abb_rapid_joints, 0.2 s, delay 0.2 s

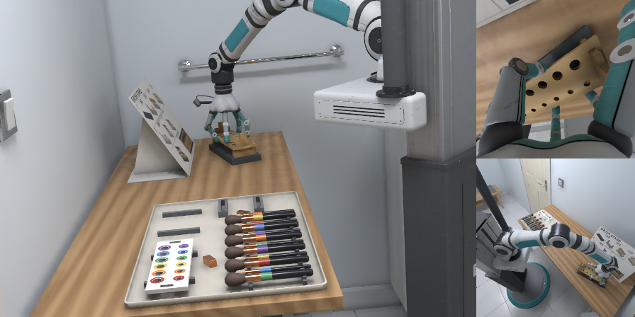R joints 1 61 67 2 51 113, 736 -8 58, 1 3 -100, -43 -90 -3, 97, tips 0 -36 148, 112 -36 129, 38 54 147, -39 54 147, -110 -36 130. Torso joints 722. Base. Camera -885 1477 571, 70 -66 -26, -70 -71 -10
MoveAbsJ [1.3,60.6,67.2,2.2,51.4,112.8], vmax, fine, tool0;
g_MoveTo 96.9;
Set_thumb [0.0,-36.0,148.0];
Set_index [111.8,-36.3,129.4];
Set_middle [38.2,54.1,147.1];
Set_ring [-39.0,54.5,147.0];
Set_little [-110.3,-35.8,130.1];
Set_torso [722.0];
Set_base [0.0,0.0,0.0];

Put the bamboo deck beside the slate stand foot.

MoveAbsJ [1.3,61.2,67.0,2.2,51.0,112.8], vmax, fine, tool0;
g_MoveTo 82.0;
Set_thumb [0.0,-16.0,140.7];
Set_index [111.6,-36.1,129.1];
Set_middle [29.9,37.7,146.9];
Set_ring [-31.3,38.3,146.9];
Set_little [-111.9,-36.0,129.5];
